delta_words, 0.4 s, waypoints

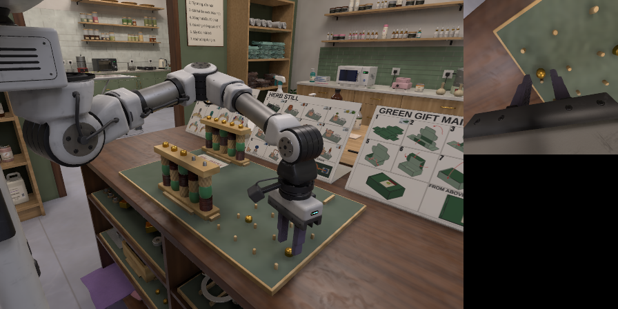R 127 382 469, 0 100 0, -48 0 88, 36. Base. Camera 431, 0 36 93, 100 -1 0

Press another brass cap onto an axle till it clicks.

R left 1 down 18 near 1 B500500500
